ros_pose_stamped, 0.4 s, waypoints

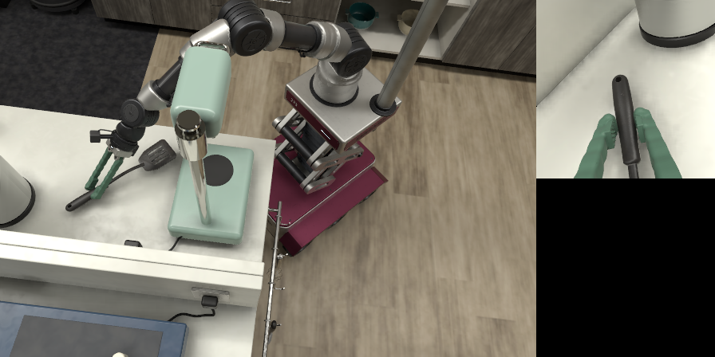R 853 -108 349, 75 8 -65, -1 -99 -13, 20. Camera 844 520 1412, -33 -31 -89, -78 63 7
pose: {position: {x: 0.8534, y: -0.1080, z: 0.3488}, orientation: {x: -0.909, y: 0.032, z: -0.412, w: 0.060}}
gripper: {position: 0.0199}

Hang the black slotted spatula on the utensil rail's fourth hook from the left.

pose: {position: {x: 0.8429, y: -0.1068, z: 0.3910}, orientation: {x: -0.909, y: 0.032, z: -0.411, w: 0.059}}
gripper: {position: 0.0000}
